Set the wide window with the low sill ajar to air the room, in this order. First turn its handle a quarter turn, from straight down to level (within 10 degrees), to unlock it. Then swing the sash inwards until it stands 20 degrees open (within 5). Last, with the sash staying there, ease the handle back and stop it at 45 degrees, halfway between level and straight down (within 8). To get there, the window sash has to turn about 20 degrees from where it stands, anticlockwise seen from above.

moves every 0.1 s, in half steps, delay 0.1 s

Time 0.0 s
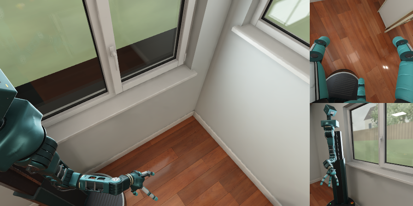C555 R500799314557581485470504405148t500416653i573542653m427542653e397754315

hold
R499496508499496497500t500506500i495497500m505497500
R498490521498488495500t500512500i490494500m510494500
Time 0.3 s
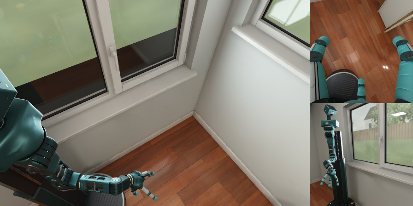C555 R500798315558580486470504405148t500418653i571541653m429541653e396754315

R496482537495478490500t500511500i490494500m510494500
R494474554492468486500t500509500i491495500m509495500
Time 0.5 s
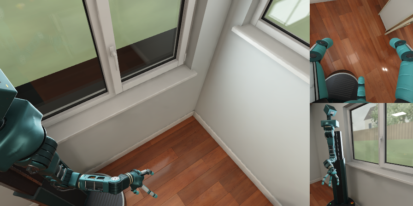C555 R500797318561578489477504403130t500427653i563537653m437537653e395754315

R492464570490460481500t500506500i491495500m509495500
R489456582490454477500t500505500i491495500m509495500
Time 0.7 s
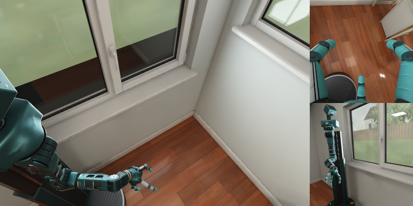C555 R500793325567574495491501400119t500431653i558534653m442534653e393753314

R485454587491450473500t500505500i491495500m509495500
R485452589492448471500t500507500i491495500m509495500
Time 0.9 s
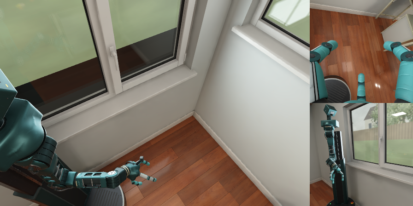C555 R498788334574567504508497400109t500434653i553531653m447531653e391753313

R485452589492448471500t500508500i491495500m509495500
R484450590492448471500t500508500i496498500m504498500
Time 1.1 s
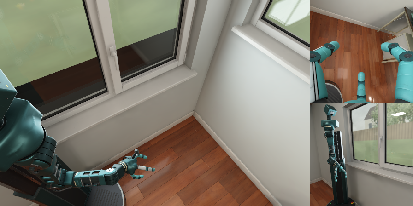C555 R497783344579559516526493404097t500439653i547527653m453527653e390753313

R483452588493448469500t500508500i496498500m504498500
R483452588493448467500t500508500
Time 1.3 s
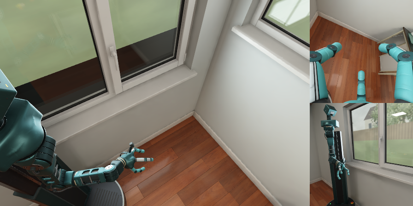C555 R495777353581551529542486410091t500444653i546526653m454526653e391753312

R483452588493450467500t500504499i488493498m512493498
R480452589492450465500t500499500i499499500m501499500
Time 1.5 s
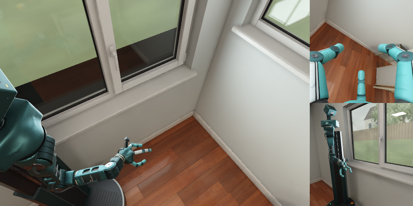C555 R493772363580543542555478419082t500449653i542524652m458524652e392753311

R478452588492450465500t500503500i498499500m502499500
R478452588495448464500t500502500i505503500m495503500
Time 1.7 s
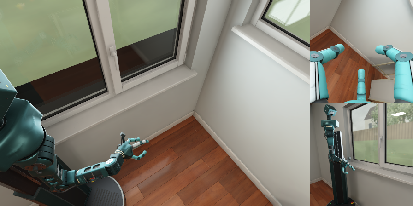C555 R490767372576534555564468430081t500448653i541523653m459523653e395754311

R479452586495448464500i503502500m497502500
R477452586495450464500
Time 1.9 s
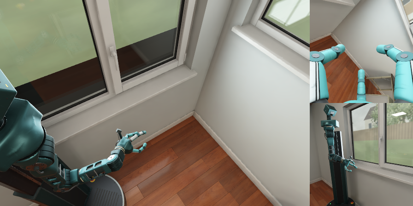C555 R488762381569526568571458444082t500450653i543525652m457525652e400754312

R475452587496450462500
R473452586498450463500
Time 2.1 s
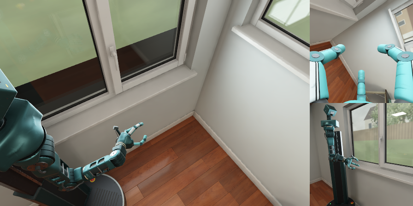C555 R485757391559518579573448457083t500450652i543525652m457525652e405754314

R473450586498450463500
R471450585498450463500
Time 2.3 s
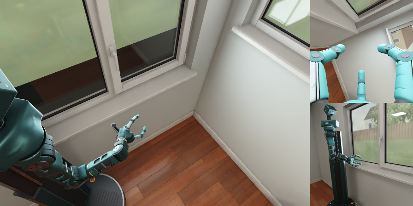C555 R482751400546511588572437470083t500450652i543525652m457525652e411754317

R470450583498450461500
R470448583498450461500
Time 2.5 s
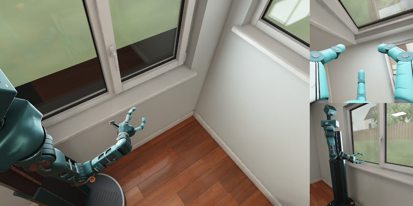C555 R478746409531506595567428483083t500450652i543525652m457525652e417753321

R467448584498452461500
R465448583498452461500
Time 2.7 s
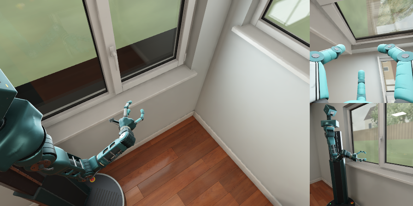C555 R474741417515504599558419494084t500450652i543525652m457525652e424751327

R463446582498452461500
R463446582498452461500
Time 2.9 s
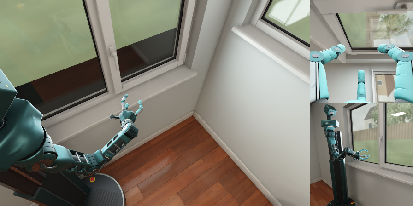C555 R470735426499503600546411503084t500450652i543525652m457525652e431747334

R463444582498452461500
R462444582497454458500
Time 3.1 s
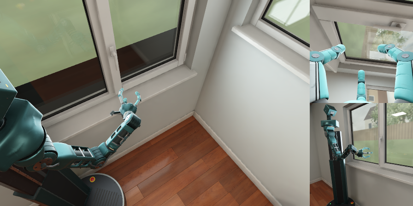C555 R465730434482505598532406510084t500450652i543525652m457525652e437742342

R460440581497456458500
R457440578498456461500
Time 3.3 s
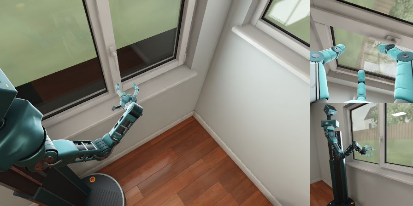C555 R461724442468509594515402515084t500450652i543525652m457525652e442736351

R458442569497460464500
R460450557497466469500
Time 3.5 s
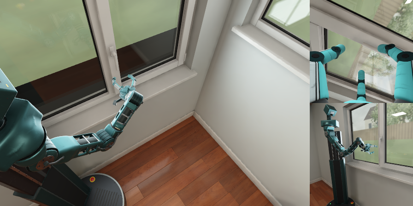C555 R456718450455515588500401516084t500450652i543525652m457525652e445728360

R468458543499474476500
R475468531498482482500
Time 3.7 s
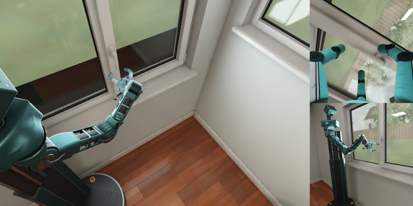C555 R452714454448520583489402516084t500450652i543525652m457525652e446722366

R485480516498490489500
R493492506
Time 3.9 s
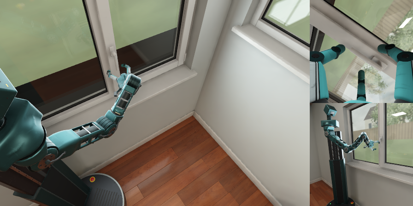C555 R450712456446523581484403516084t500450652i543525652m457525652e446719369

hold
R500500500502500501500
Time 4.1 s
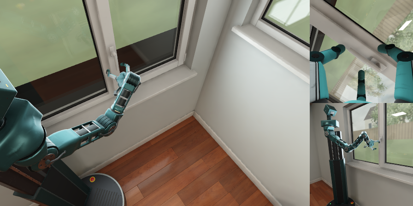C555 R450711457445523581483403516084t500450652i543525652m457525652e446718370

hold
hold
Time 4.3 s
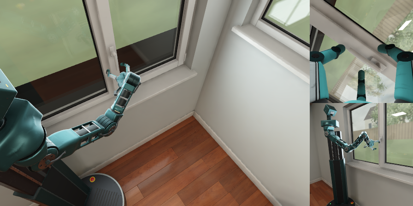C555 R450711457445522581483403516084t500450652i543525652m457525652e446719369

R498502506496500499500
R493508517494500500500
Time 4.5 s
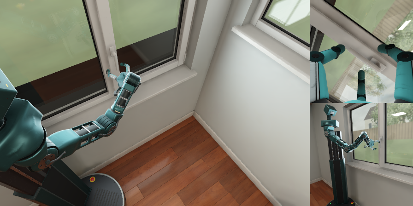C555 R450712457445523580483403516084t500450652i543525652m457525652e446718370

R487510527490502498500
R482512534488502497500
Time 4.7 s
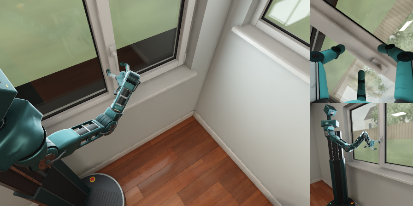C555 R449713459446526580483403519084t500450652i543525652m457525652e445717372

R478508539486502497500
R477508538488502497500
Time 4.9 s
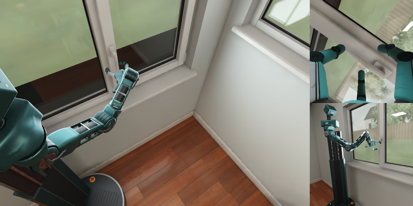C555 R447714463446530579482405524084t500450652i543525652m457525652e443714375

R479504532
R484502524
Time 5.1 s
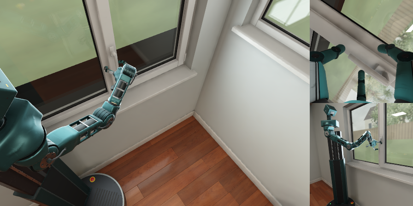C555 R444715467447533578481405527084t500450652i543525652m457525652e442712377

R490500515500500500500
hold
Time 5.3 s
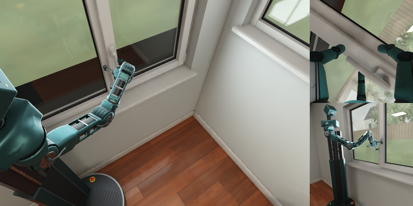C555 R443715469447533578481406527084t500450652i543525652m457525652e441711378

hold
Rt500502500i498499500m502499500
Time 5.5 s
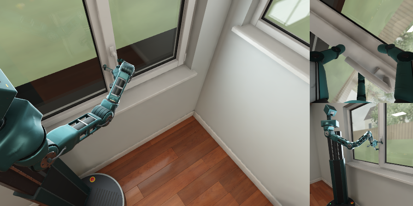C555 R443715469447533578481406527084t500450652i543525652m457525652e441710379

Rt500520501i487493501m513493501
Rt500513504i491495503m511494502
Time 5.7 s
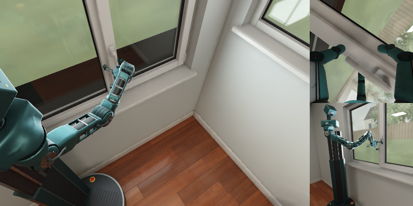C555 R443715469447533578481406527081t500452653i542524653m458524653e441711379

Rt500514503i490494503m511494502
Rt500517500i489494501m512493500
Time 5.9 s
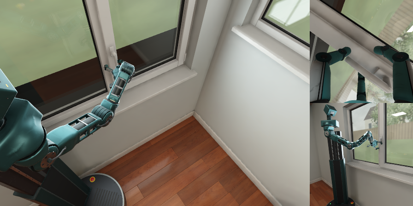C555 R443715469447533578481405527058t500465656i534520655m467519654e441711379

Rt500521497i487492499m513492499
Rt500517497i486492498m514492498
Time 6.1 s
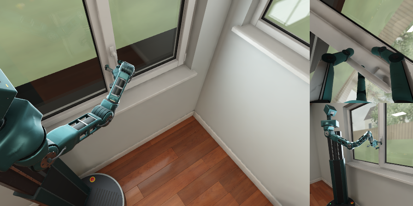C555 R443715469447533578481405527039t500479655i526515655m472516655e441710379

Ri487493497m515491496
Rm517490494
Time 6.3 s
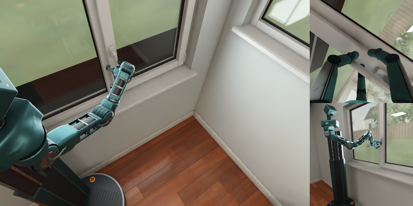C555 R444715470447533578481405527024t500487653i518511654m476514655e441710379

Rm518490492
Rm518490492
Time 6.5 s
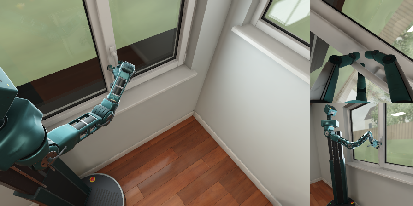C555 R444715470447533578481405527019t500488653i514508652m479512654e441710379

R495500491m518490491
Rm518490491
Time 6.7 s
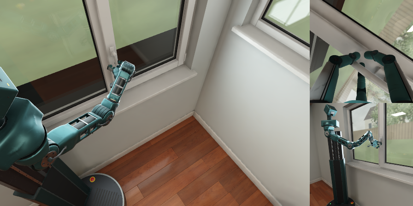C555 R444715470447533578481405527018t500488653i514508652m480512653e441710379

R497500492m518490491
R507500503502498494500
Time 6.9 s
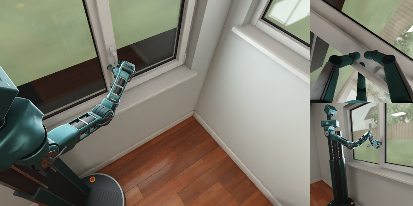C555 R444715471447533578481405527017t500488653i514508652m481511653e441710379

R520500514508498486500m517490491
R531500521516500476500t500500499
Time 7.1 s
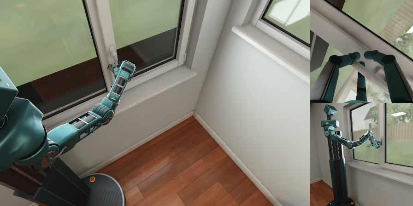C555 R444715471446534577477406525014t500488652i514508652m484509651e442708380

R543496528522502470500m514492493
R554494536525504465500t500499500m512493494
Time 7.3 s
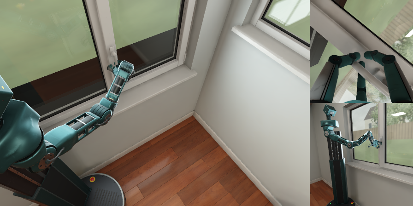C555 R444715471448534578471407521014t500489652i514508652m484509651e441708380

R562490539527504463500t500498501m511494495
R562486535528502462500t500499502m508495497
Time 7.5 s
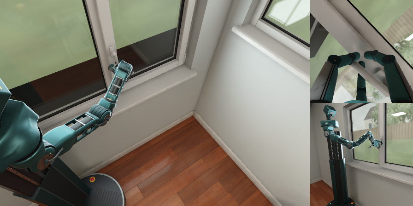C555 R448715474453534581459410513014t500487652i514508652m486508651e440710379

R555482530530502462500
R551478529530502462500
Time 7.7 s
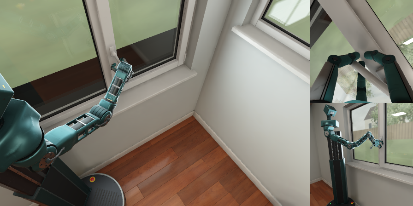C555 R450714476456533584448415506014t500487653i514508652m485508652e440711379

R551474529529502464500
R550470530530502462500
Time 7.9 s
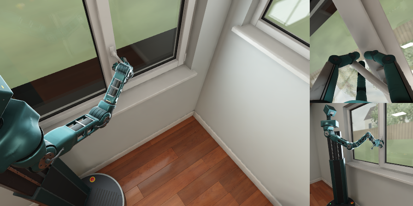C555 R453713478459531586439421500014t500487653i514508652m485509652e439713378

R547466529530502462500
R544462526530502462500
